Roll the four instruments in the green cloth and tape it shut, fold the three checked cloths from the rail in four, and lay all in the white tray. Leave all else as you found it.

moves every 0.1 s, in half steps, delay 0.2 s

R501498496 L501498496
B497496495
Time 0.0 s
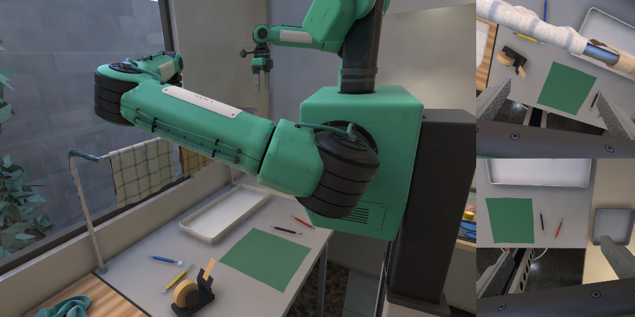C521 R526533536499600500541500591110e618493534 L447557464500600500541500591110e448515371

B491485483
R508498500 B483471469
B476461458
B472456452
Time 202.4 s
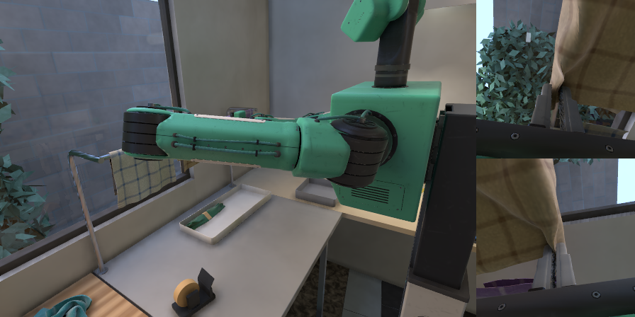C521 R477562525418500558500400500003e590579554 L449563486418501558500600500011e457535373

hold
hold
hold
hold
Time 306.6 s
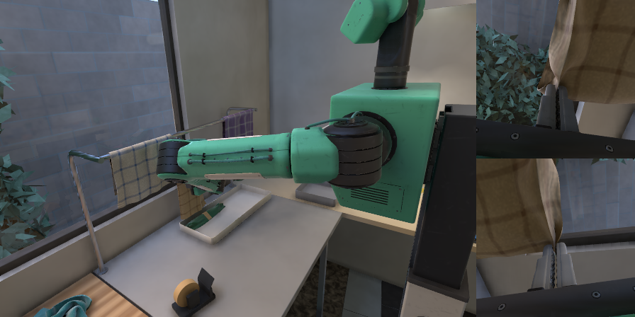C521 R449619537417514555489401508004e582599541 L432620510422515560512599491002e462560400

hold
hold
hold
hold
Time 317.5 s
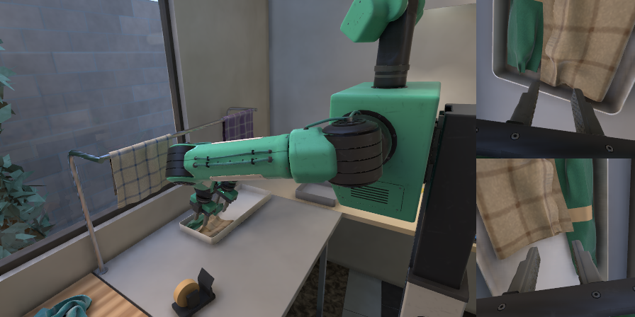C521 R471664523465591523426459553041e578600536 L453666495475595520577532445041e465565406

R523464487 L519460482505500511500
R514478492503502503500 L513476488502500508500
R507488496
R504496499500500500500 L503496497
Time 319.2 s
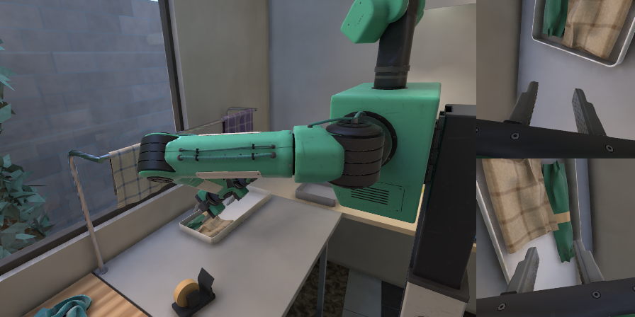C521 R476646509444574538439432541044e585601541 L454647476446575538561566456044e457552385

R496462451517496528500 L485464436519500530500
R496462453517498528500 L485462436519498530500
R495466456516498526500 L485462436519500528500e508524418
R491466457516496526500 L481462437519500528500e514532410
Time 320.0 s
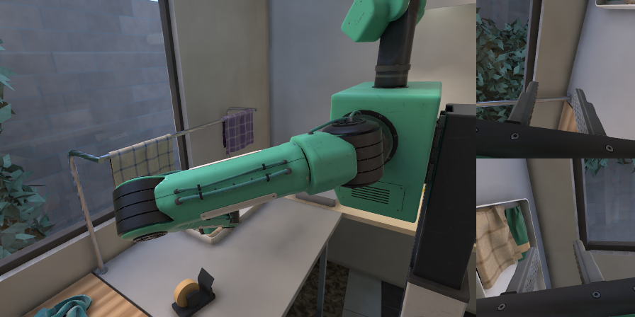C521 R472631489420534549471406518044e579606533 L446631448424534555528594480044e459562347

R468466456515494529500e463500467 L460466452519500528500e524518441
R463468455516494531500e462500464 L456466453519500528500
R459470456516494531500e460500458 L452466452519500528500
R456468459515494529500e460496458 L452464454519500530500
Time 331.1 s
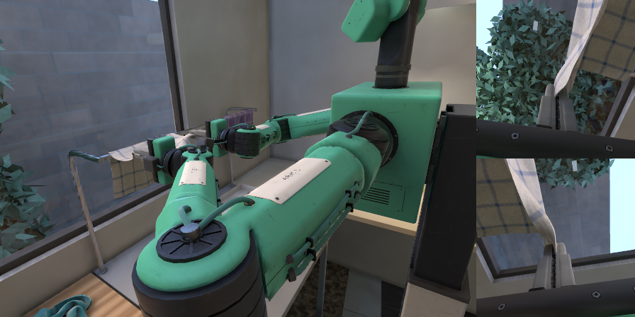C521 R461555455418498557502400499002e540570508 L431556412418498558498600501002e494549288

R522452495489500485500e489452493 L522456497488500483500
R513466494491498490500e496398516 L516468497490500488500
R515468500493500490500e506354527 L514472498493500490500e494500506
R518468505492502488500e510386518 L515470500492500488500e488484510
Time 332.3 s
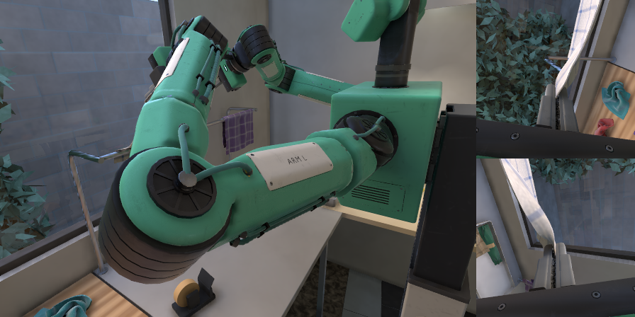C521 R476521451429550550459413529002e543518510 L447522408429550549541587472002e483533299

R542476514486488475500e531468526 L558474505484490476500e484438545
R539492519486486475500e531478534 L559486507487486477500
R532504524489482476500e531488541 L560500511491482478500
R527514525492480480500e532494543 L561512515491480478500
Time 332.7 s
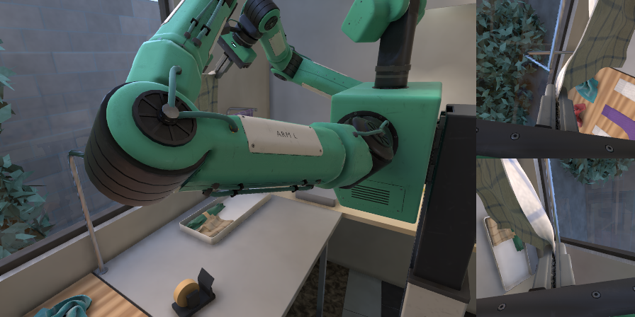C521 R486511453439570537439429536002e550508514 L460512408440571537561571464002e479520309

R523522527492478480500e532498543 L564522518491478478500
R521526529494478481500e534500544 L565530520494476479500
R520530532494478481500e534504542 L565534520494476481500e504454532
R519534530494476481500e532508543 L565536520494476481500e511448530
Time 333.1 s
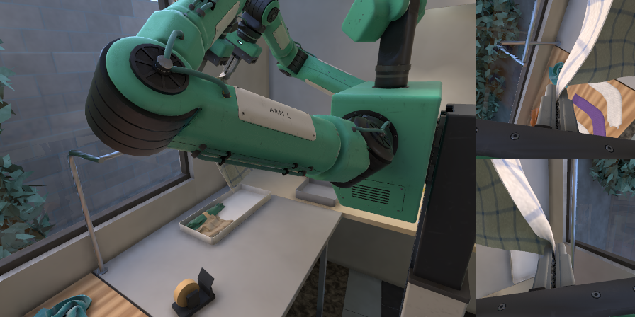C521 R491513458446581525426441531002e557505524 L470514410447581525574559468002e477510318

R519538530495474483500e534510542 L567536519496474480500e516446531
R518538532495474483500e533510538 L565538522496474480500e509454537
R516542533497474482500e526520536 L564540524496474480500e501462546
R516544533497474482500 L565544528496472480500e497468551
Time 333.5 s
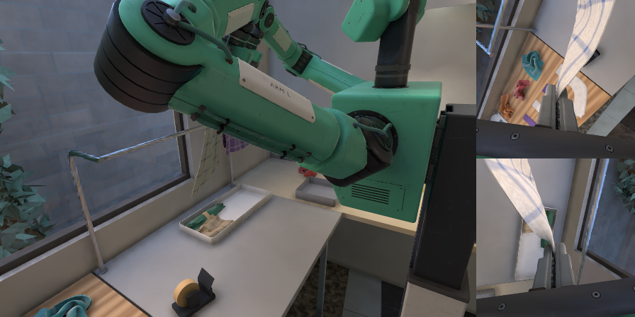C521 R494522465456589511413455517002e565506533 L485523415456589511588545483002e479499325

R517548535499474484500 L564548533499472482500
R515552535499472484500 L563550535501472483500
R516554533502472485500 L564554539502472485500
R516556533502472487500 L563558541502472487500
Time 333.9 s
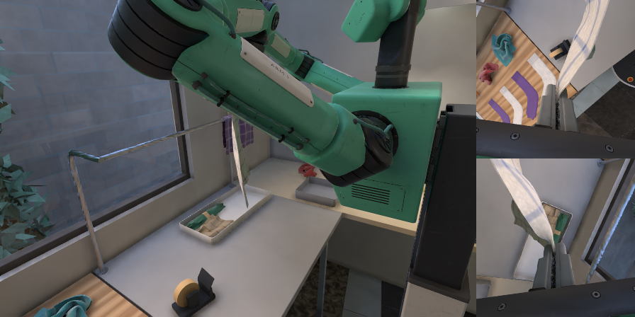C521 R497532472467594502406467500002e569513540 L499533421468595501595532501002e479491336

R514560531502472487500 L562560544504472486500
R512562532502472487500e511542522 L560560546504472486500
R511562530505472488500 L558560547505472488500
R511562530505472490500 L560560545505472488500
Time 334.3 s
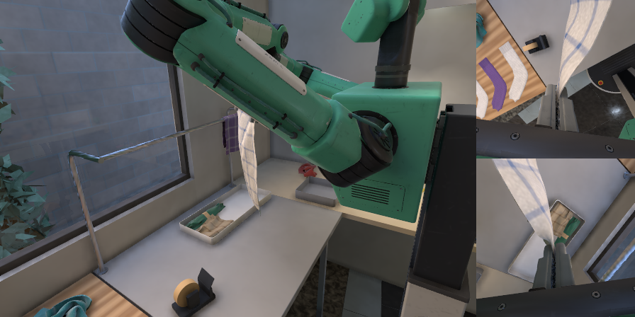C521 R500544480478597497405477479002e571523546 L512545430478597497595522521002e478487351

R511564530503472491500 L560562546505472488500
R511562528503472491500 L558560547505474488500
R512562526503474491500 L556562548503474491500
R511562524503474491500 L552564547504472493500
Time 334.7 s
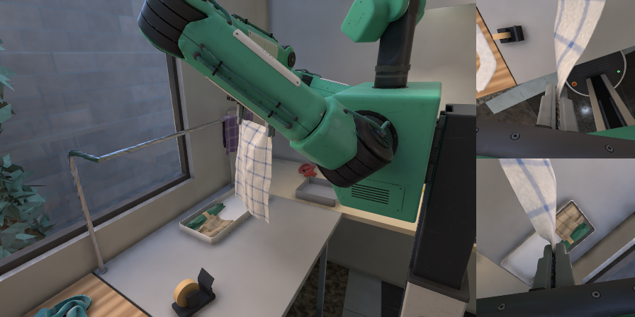C521 R501558486487599496410486459002e574532550 L524559440487599495590513541002e478485368

R511564524504474493500e509532510 L550564547504472493500
R513566521505474494500e514532512 L548564548505474494500
R512566519505474496500e511532509 L546564549505476496500
R512568517503474497500 L544566549505474496500
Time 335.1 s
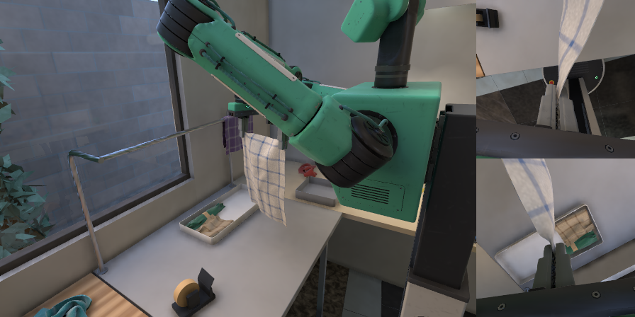C521 R503571492494600496418492444002e576540552 L534572449494600496582508557002e480485388

R511562515503476497500 L542562548505476496500
R508560514503476497500 L539560545505478496500
R507550510503480497500 L532550536503480497500e523516562
R506540506502484499500 L525540528503484497500
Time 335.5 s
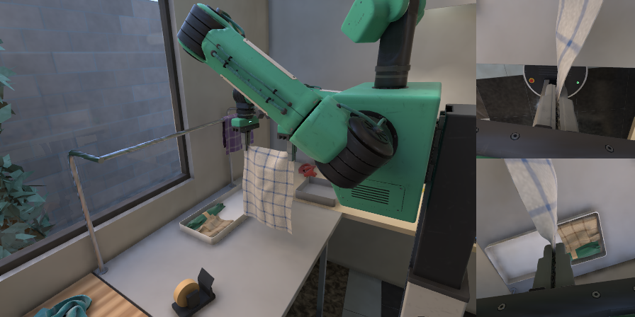C521 R505587497498600498431497427002e579547555 L545588462498600498568503573002e486489407

R506526505502488499500 L518528518504488499500
R504516501 L514516510502492499500
R502506499502498499500 L506506505
R501502498 L502502499
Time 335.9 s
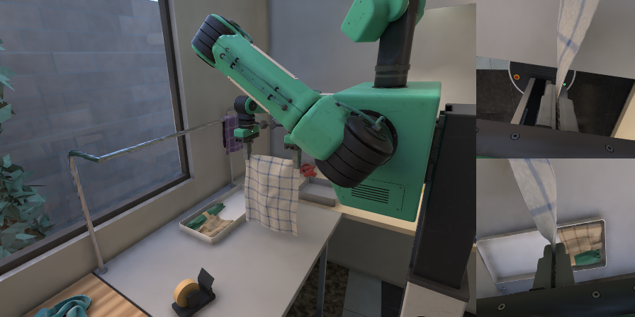C521 R506597499499600499441499419002e580552555 L551597468500600500559500581002e491492418

hold
hold
hold
R501498498500498500500
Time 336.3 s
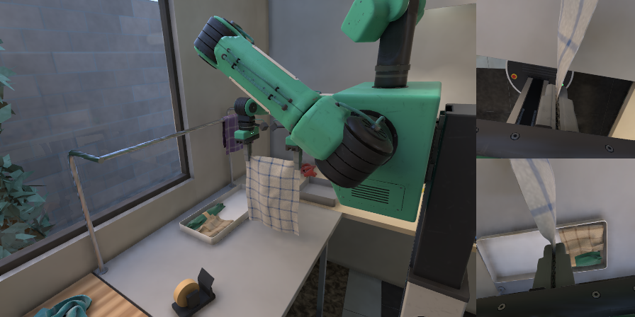C521 R506598500499600500442500419002e581552556 L552598469500600500558500581002e492492420

R499498496 L498498494
R498498494 L498500492
hold
hold
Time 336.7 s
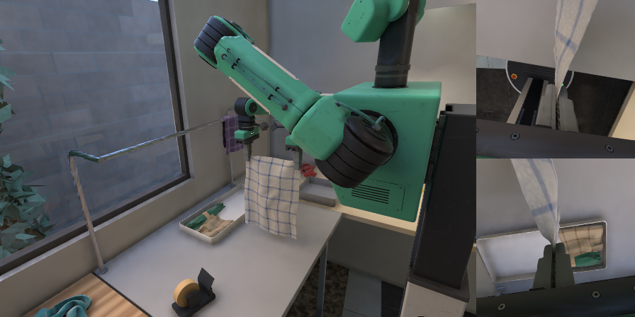C521 R506598500499600500442499418002e581552555 L551598469500600500558500581002e492492419

hold
R501498498
hold
L501498498
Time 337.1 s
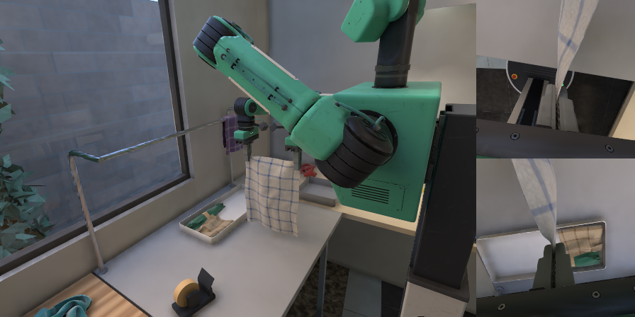C521 R506598499499600500442499418002e580552555 L551599469500600500558500581002e491492419

hold
hold
hold
hold
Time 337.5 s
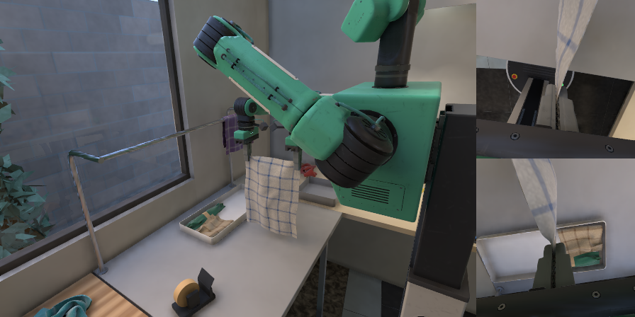C521 R506598499499600500442499418002e580552555 L551599469500600500558500581002e491492419

hold
hold
hold
hold
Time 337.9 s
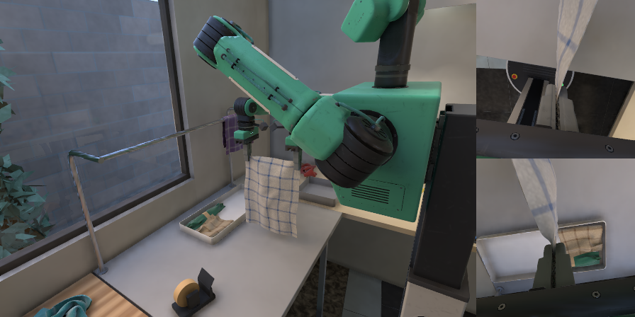C521 R506598499499600500442499418002e580552555 L551599469500600500558500581002e491492419

hold
hold
hold
hold
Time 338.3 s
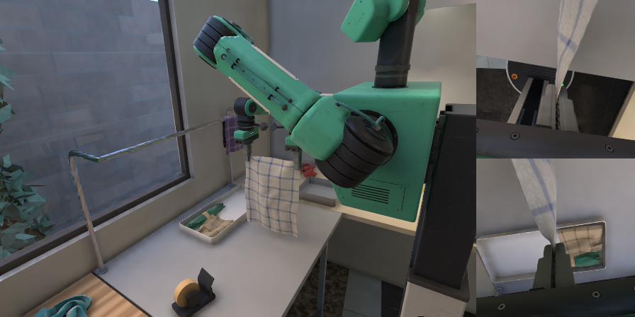C521 R506598499499600500442499418002e580552555 L551599469500600500558500581002e491492419

hold
hold
hold
hold
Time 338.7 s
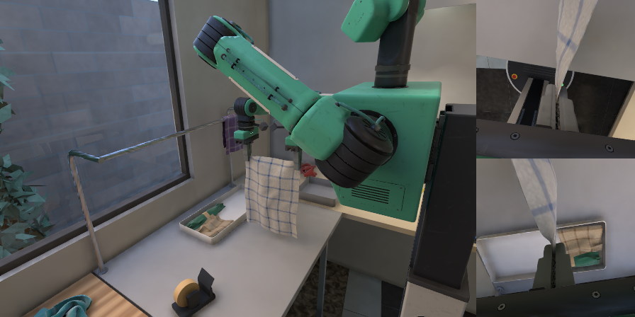C521 R506598499499600500442499418002e580552555 L551599469500600500558500581002e491492419

hold
hold
hold
hold
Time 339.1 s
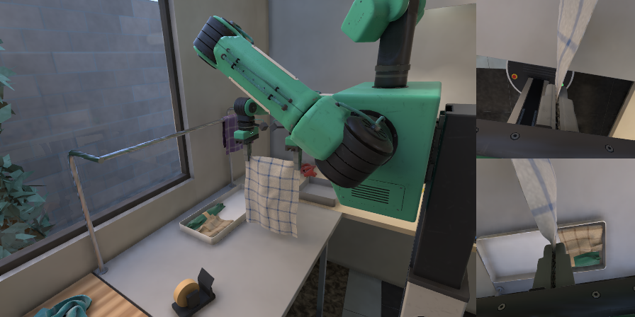C521 R506598499499600500442499418002e580552555 L551599469500600500558500581002e491492419

hold
hold
R501504496 L501504496
R498510494 L500512494
R498522492 L500524492
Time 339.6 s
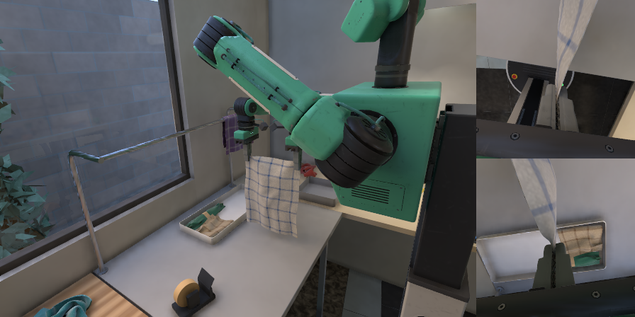C521 R506598499499600500442499418002e580552555 L551599469500600500558500581002e491492419

R497532490 L497534490
R494540487 L494540487
R490542480502502499500 L492542481
R485540471 L486540473e494510502
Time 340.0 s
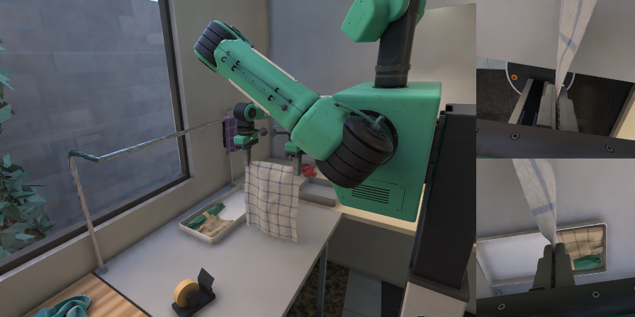C521 R506603498500600500442499418002e579555555 L551604468500600500558500581002e491494421

R477532465 L479534465e489504493
R475524460 L475526460e482504482
R475522458 L475522458e477506480
R475524460 L475524458501498502500e480508481
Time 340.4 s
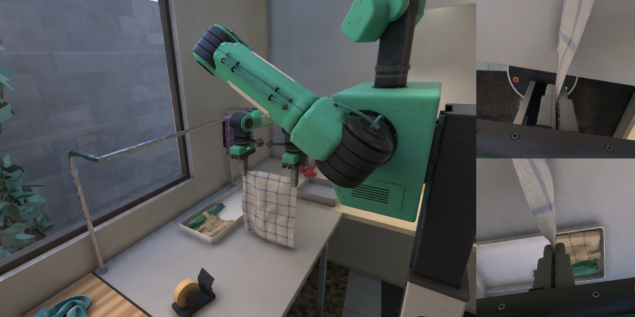C521 R501612492500600500442500419002e574559551 L547613462500600500558500581002e490496422

R476528461498498501500 L478528461e481512487
R479532465 L479532465499500502500e483516493
R480534468497500503500 L479534467496500501500e485518498
R479536467 L479536467
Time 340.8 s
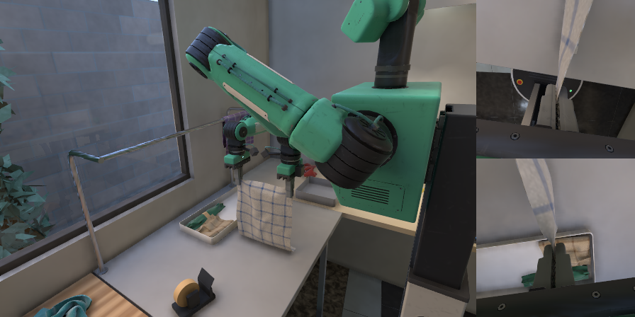C521 R495618484500600499442500418002e567563545 L541619454499600500558500582002e486498418

R479534467499500502500 L479534467499500502500
R479534465499500502500 L479534465497500503500
R479534467497500503500 L479536465e472538490
R479534467 L479536467499500502500e456556478
